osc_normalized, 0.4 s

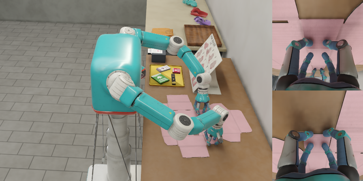R 528 -207 13, 1 12 -99, -75 66 7, 34, tips 0 -23 122, 25 0 122, 0 24 123, -24 0 123. L 508 27 27, 3 -31 -95, 66 72 -22, 36, tips 0 25 123, 24 0 123, 0 -25 123, -24 0 123. Base. Camera 91 -1432 1174, 1 83 -56, 100 1 2

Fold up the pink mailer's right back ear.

[0.002, 0.037, 0.002, 0.000, 0.000, 0.000, 0.39, 0.000, -0.015, 0.005, 0.000, 0.000, 0.000, 0.000, 0.000, 0.000, 0.000, 0.000, 0.000, 0.000, 0.000, 0.000, 0.000, 0.000, 0.000, 0.31, 0.000, 0.000, 0.006, 0.007, 0.000, 0.000, 0.000, 0.000, 0.000, 0.000, 0.000, 0.000, 0.000, 0.000, 0.000]
